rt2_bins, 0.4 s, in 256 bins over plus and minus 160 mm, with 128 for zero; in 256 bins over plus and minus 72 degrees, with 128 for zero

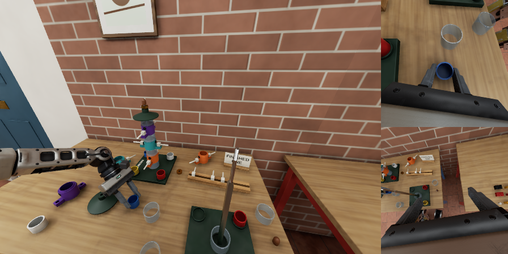R 339 -267 434, 54 20 -82, 34 -94 0, 110. L 335 375 27, -3 -62 -79, -100 5 0, 39. Base. Camera 124 36 498, 83 36 -43, 40 -92 0

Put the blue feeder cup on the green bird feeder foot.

0 128 128 128 128 128 128 0 126 122 166 128 128 125 179 128 128 128
